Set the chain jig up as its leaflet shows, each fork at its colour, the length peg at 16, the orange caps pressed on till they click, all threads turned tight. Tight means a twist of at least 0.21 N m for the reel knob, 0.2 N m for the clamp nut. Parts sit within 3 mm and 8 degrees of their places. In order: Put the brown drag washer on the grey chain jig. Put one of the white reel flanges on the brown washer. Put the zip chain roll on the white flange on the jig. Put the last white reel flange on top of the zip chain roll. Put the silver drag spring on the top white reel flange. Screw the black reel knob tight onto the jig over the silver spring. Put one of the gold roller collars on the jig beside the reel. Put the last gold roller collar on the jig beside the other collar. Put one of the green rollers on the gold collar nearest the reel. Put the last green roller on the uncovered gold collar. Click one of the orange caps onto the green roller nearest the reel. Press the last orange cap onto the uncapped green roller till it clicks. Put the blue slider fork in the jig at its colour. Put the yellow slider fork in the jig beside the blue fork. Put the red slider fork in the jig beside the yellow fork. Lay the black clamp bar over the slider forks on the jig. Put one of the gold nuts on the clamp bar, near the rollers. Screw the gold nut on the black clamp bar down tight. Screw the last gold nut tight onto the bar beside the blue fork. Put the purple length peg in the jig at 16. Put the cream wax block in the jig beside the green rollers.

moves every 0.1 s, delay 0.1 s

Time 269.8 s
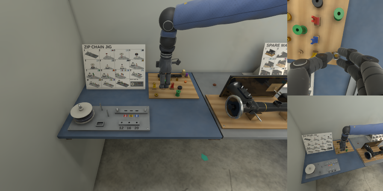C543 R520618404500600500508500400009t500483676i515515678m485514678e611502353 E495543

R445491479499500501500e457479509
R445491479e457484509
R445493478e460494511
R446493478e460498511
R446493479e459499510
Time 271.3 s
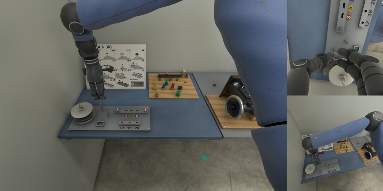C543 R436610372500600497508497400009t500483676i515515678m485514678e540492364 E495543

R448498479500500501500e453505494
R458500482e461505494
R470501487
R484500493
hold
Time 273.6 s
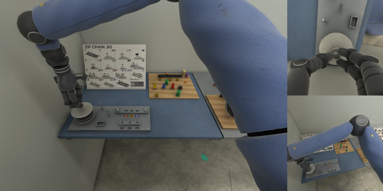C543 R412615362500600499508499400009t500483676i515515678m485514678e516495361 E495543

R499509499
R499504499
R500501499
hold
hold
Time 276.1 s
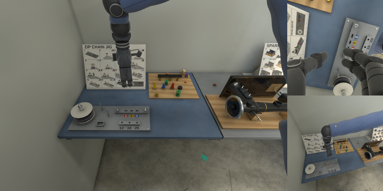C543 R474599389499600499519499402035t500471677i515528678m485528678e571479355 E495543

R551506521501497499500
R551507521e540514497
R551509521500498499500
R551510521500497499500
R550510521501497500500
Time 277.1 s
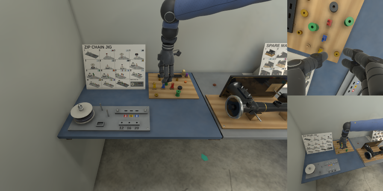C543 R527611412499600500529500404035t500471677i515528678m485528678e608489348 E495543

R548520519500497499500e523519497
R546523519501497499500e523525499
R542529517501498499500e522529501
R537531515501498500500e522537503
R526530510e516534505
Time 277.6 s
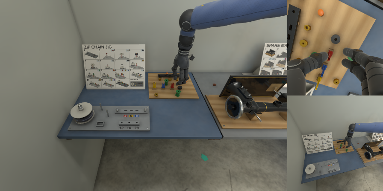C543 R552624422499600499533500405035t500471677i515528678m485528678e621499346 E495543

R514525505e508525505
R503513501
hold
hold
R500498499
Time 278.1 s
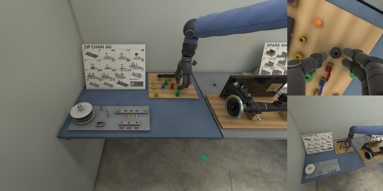C543 R557633424499600500534500406035t500471677i515528678m485528678e625508347 E495543

R500500500
R499505500
R499511499
R499512499
R499508499
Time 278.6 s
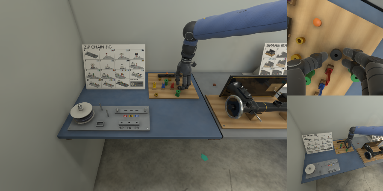C543 R557637424499600500533500406035t500471677i515528678m485528678e625510348 E495543

R499502499
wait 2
R499499499
hold
Rt500505500i500495500m500496500
hold
Rt500505500m500496500
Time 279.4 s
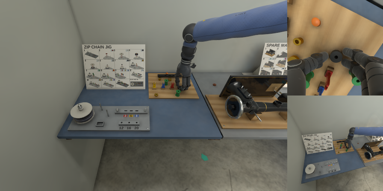C543 R557638425499600500533500406030t500473677i515526678m485526678e625511349 E495543

Rt500505500i500495500m500496500
Rt500505500i500495500m500496500
Rt500499500i500501500m500496500
Rt500502499i500499499m500499500
Rt500505498i500496499m500498499
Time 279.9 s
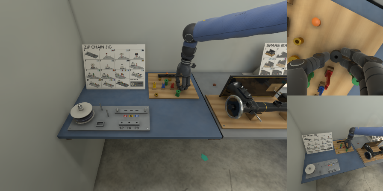C543 R557638425499600500533500406024t500476677i515523678m485522678e625511348 E495543

Rt500509497i500494498m500496498
Ri500493498m500495498
R499495499
R499489499
R495478497500499500500
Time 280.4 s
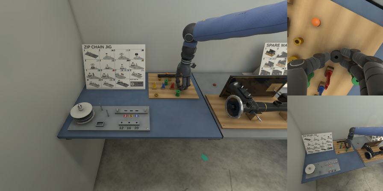C543 R557637424499600500533500406022t500478676i515522678m485522678e625511348 E495543

R488467494500498500500
R477462490500496499500e489479499
R465463485500494499500e484478501
R456466481500492500500e480480504
R453471480500491500500e479483505
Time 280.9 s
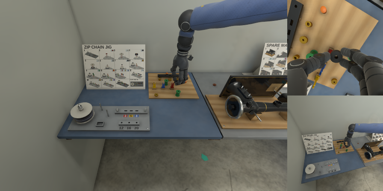C543 R546621420499600501540501408022t500478676i515522678m485522678e622502347 E495543

R451476479499491500500e476486508
R450480478499491500500e474488509
R448482477500490500500e473489509
R448484476500490500500e471490509
R448486477499491501500e470491509
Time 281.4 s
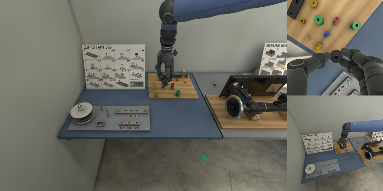C543 R521611409500600501555501417022t500478676i515522678m485522678e610493350 E495543

R448488477499491501500
R447489477500490500500
R447490477500490500500
R446491476500490501500e463493509
R447492476499490501500e462493508
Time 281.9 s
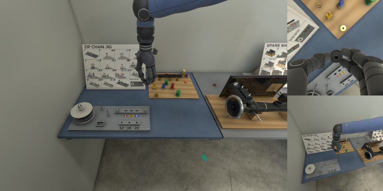C543 R494605397500600500569500427022t500478676i515522678m485522678e592488355 E495543

R447493476499490500500e460494508
R447494476500490500500e459497507
R446495476500490501500e459498506
R447496476500490501500e458498505
R447496476500490501500e456499504
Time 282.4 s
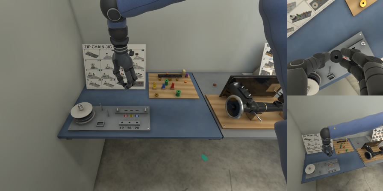C543 R467603385500600500581500441022t500478676i515522678m485522678e570484358 E495543

R447498476500490500500e454500503
R447499476500490500500e453501502
R446500476500490501500e453502500
R446502477500490501500e453503499
R447503476500490501500
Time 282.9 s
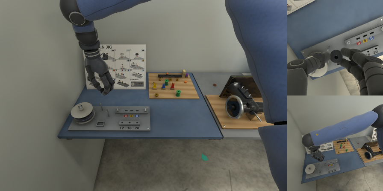C543 R439602373500600500590500457022t500478676i515522678m485522678e545482359 E495543

R448505476500491500500
R449510476500491500500
R456513480500492501500
R469515486500494501500
R483512492501497501500
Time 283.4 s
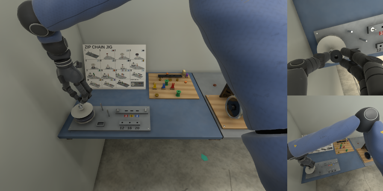C543 R415608363500600499596500472022t500478676i515522678m485522678e520486357 E495543

hold
hold
hold
hold
hold
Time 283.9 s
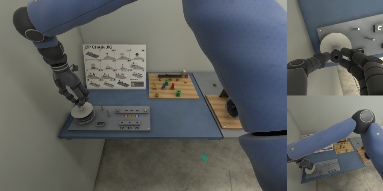C543 R412610361499600500596501473022t500478676i515522678m485522678e516488357 E495543

hold
R499500500500500499500
R499501500
R499502499501500499500
R500503499
R500504499
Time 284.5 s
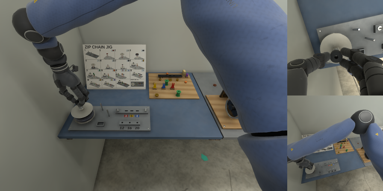C543 R412611362501600500596500473022t500478676i515522678m485522678e515488356 E495543

R500504499
R500504499
R500504499
R500504499
hold
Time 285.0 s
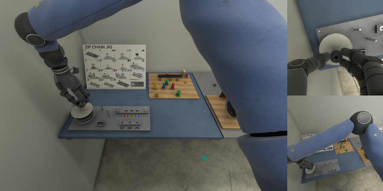C543 R412614362501600501596500473022t500478676i515522678m485522678e514489357 E495543

hold
R500499499
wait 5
R500502499499500500500t500504499i500497499m500497499
R499504497499499501500t500499500i500499500m500499500
R496504485t500498500i500502500m500502500
R495503474t500497500i500503500m500503500
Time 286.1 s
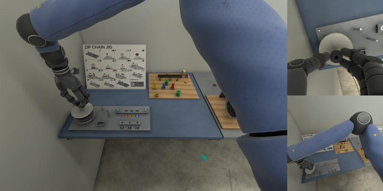C543 R412615361500600500596500474023t500476676i515523678m485522677e515490358 E495543

R503501481t500498500i500502500
R514499500m500502500
R518499519t500498500m500502500
R513499528
R504500532
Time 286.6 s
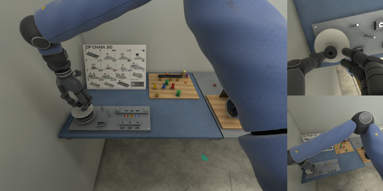C543 R415615360499600500597501475039t500464678i515526678m485525677e518491359 E495543

R493500525t500510498
R482499508
R477498492t500501500i500501500
R480499478
R485499469t500499500m500492499e486500495
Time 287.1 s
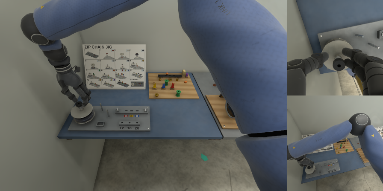C543 R410615366500600499597500474036t500473676i515526678m485537679e514492358 E495543

R496500469m500486498e497498498
R506500472i500492499m500488498
R516500487i500489498m500497500
R521500504m500501500
R519499520i500499500m500503501
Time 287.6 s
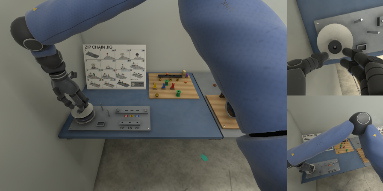C543 R413615356500600500597500474030t500472676i515526678m485524678e514491358 E495543

R512499528
R503500531
R493500524t500510498i500501500
R482499508t500506499
R477499492t500501500
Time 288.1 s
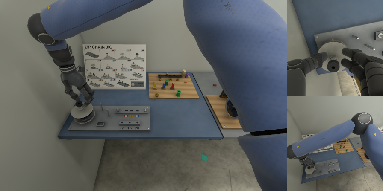C543 R414615368500600499597500474031t500472676i515526678m485526678e518492359 E495543

R480499478
R485499469m500491498
R497500469m500486497
R506500472i500492499m500489497e507498501
R515500488t500499500i500489498m500498499
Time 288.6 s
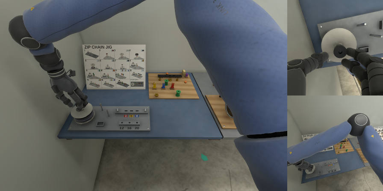C543 R409615357500600500597500474034t500473676i515533679m485526678e511492357 E495543

R521499505m500502501
R520499520i500499500
R512499528
R502500530t500507499
R492500524t500511498i500501500
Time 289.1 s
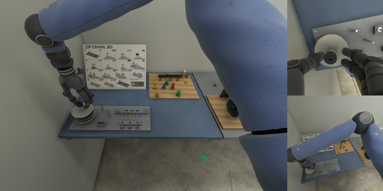C543 R416615364499600500597500474038t500466678i515526678m485526678e519491359 E495543

R482499508
R478498492t500501500
R480499477t500499500
R485499469m500492498
R497500469t500499500m500486497e498499499
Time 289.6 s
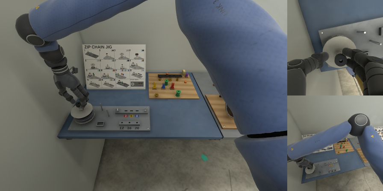C543 R408615363500600500597500474038t500473676i515530679m485536680e512492358 E495543

R506500472i500492498m500489497e507497501
R515500487i500489498m500498499
R521499504m500501500
R519499520i500499500m500503501
R512499528
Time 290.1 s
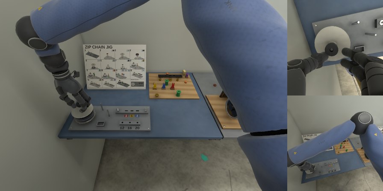C543 R414615357499600500597501474033t500469677i515525677m485525677e517491359 E495543

R503500531
R493500524t500510498
R482499508
R477499492t500501500
R480499478
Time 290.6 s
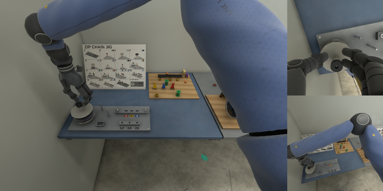C543 R411615367500600499597500474032t500473676i515526678m485531679e516492359 E495543

R485499469m500491499
R497500469m500486498
R506500472t500499500m500488498
R515499487i500489498m500498499
R521499504m500501500e520498505
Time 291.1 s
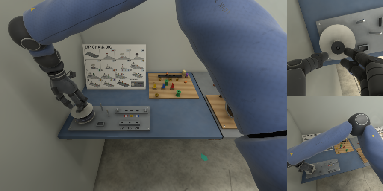C543 R410615355500600500597500474031t500472676i515528678m485524678e513492358 E495543

R519499520i500499500m500503500e518499505
R512499528e512501504
R503500531t500507499i500502500
R493500524t500511498
R482499508i500501500
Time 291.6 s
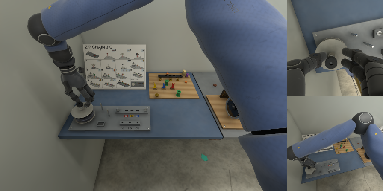C543 R415615366500600499597500474033t500471677i515526678m485526678e519491359 E495543

R477499494t500501500
R484499491t500498500
Rm500492499
R496500499m500486498
Rm500483498
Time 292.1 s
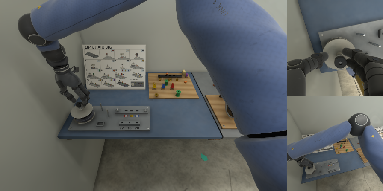C543 R409615366500600499597500474038t500472676i515527678m485538679e512492358 E495543

R496500497m500481497
R493500485m500478496
R490500473m500476495
R496500469m500475495
R505500473i500491499m500481495
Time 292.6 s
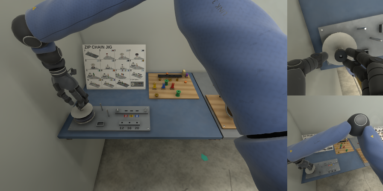C543 R408615360500600500597500474036t500472676i515536679m485524677e511492357 E495543

R515500488i500488499m500502501
R522499505i500493499m500511503
R520499520i500499500m500512503
R512499528e512500503
R502500530t500507499i500502500
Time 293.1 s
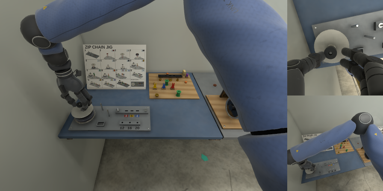C543 R415615360499600500597501474039t500464678i515525678m485524678e519492360 E495543

R492500523t500511499
R482499508
R477498493t500501500
R480498478t500499500
R485499468t500498500m500491498
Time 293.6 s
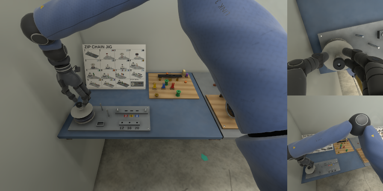C543 R410615366500600499597500474036t500473677i515526678m485537680e514492358 E495543

R497500469m500486497
R506500472i500492499m500488497
R515500487i500489498m500498500
R521500504i500494499m500502501
R519499520i500499500
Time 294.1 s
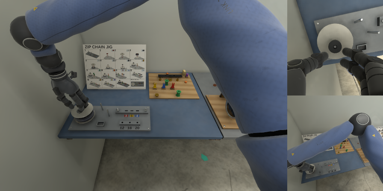C543 R412615356500600500597500474031t500472677i515526678m485524677e515492358 E495543

R512499528e512500504
R503500531t500506499i500501500e500501501
R493500525t500510498i500501500
R482499509
R477498493t500501500
